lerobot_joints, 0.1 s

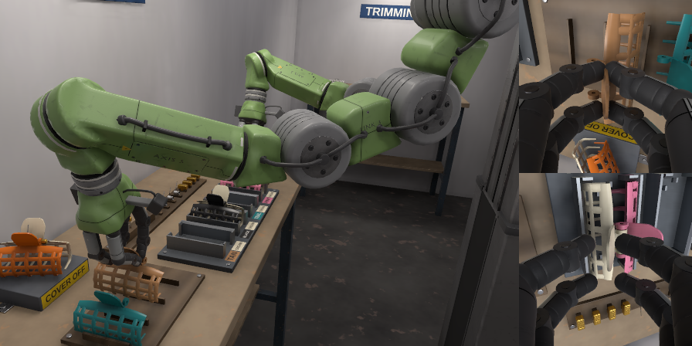R joints 9 -9 66 50 148 140 33, 516 -180 965, 0 35 -94, -1 94 35, 15, tips 18 -15 147, 18 16 147, -18 15 147, -18 -15 147. L joints 32 23 35 48 133 155 -1, 533 397 974, 1 -34 -94, -2 94 -34, 0, tips 19 6 146, 18 -7 146, -18 -7 145, -18 6 146. Torso joints 788. Base. Camera 190 898 1333, 24 -90 -35, -96 -27 4
{"right_j1.pos": 9.3, "right_j2.pos": -8.8, "right_j3.pos": 66.3, "right_j4.pos": 49.5, "right_j5.pos": 147.7, "right_j6.pos": 139.6, "right_j7.pos": 33.0, "right_grip.pos": 12, "right_thumb_x.pos": 18.4, "right_thumb_y.pos": -15.2, "right_thumb_z.pos": 146.9, "right_index_x.pos": 18.4, "right_index_y.pos": 15.5, "right_index_z.pos": 146.6, "right_middle_x.pos": -18.4, "right_middle_y.pos": 15.3, "right_middle_z.pos": 146.6, "right_ring_x.pos": -18.4, "right_ring_y.pos": -15.3, "right_ring_z.pos": 146.7, "left_j1.pos": 32.4, "left_j2.pos": 22.8, "left_j3.pos": 35.2, "left_j4.pos": 48.4, "left_j5.pos": 132.7, "left_j6.pos": 155.1, "left_j7.pos": -0.6, "left_grip.pos": 0, "left_thumb_x.pos": 18.7, "left_thumb_y.pos": 5.7, "left_thumb_z.pos": 146.1, "left_index_x.pos": 18.4, "left_index_y.pos": -7.0, "left_index_z.pos": 146.5, "left_middle_x.pos": -18.4, "left_middle_y.pos": -7.3, "left_middle_z.pos": 145.4, "left_ring_x.pos": -18.4, "left_ring_y.pos": 5.6, "left_ring_z.pos": 145.9, "t1.pos": 787.7, "forward.pos": 0.0, "left.pos": 0.0, "turn_left.pos": 0.0}

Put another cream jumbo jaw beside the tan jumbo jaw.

{"right_j1.pos": 13.0, "right_j2.pos": -7.1, "right_j3.pos": 69.4, "right_j4.pos": 45.5, "right_j5.pos": 144.4, "right_j6.pos": 144.0, "right_j7.pos": 26.6, "right_grip.pos": 12, "right_thumb_x.pos": 18.4, "right_thumb_y.pos": -15.2, "right_thumb_z.pos": 147.0, "right_index_x.pos": 18.4, "right_index_y.pos": 16.2, "right_index_z.pos": 146.6, "right_middle_x.pos": -18.4, "right_middle_y.pos": 15.0, "right_middle_z.pos": 146.6, "right_ring_x.pos": -18.4, "right_ring_y.pos": -15.4, "right_ring_z.pos": 146.6, "left_j1.pos": 29.7, "left_j2.pos": 16.0, "left_j3.pos": 49.6, "left_j4.pos": 44.6, "left_j5.pos": 124.6, "left_j6.pos": 165.1, "left_j7.pos": -5.7, "left_grip.pos": 0, "left_thumb_x.pos": 18.7, "left_thumb_y.pos": -10.8, "left_thumb_z.pos": 137.0, "left_index_x.pos": 18.4, "left_index_y.pos": 17.0, "left_index_z.pos": 132.6, "left_middle_x.pos": -18.4, "left_middle_y.pos": 14.1, "left_middle_z.pos": 133.9, "left_ring_x.pos": -18.4, "left_ring_y.pos": -17.3, "left_ring_z.pos": 132.9, "t1.pos": 787.6, "forward.pos": 0.1, "left.pos": 0.0, "turn_left.pos": 0.0}
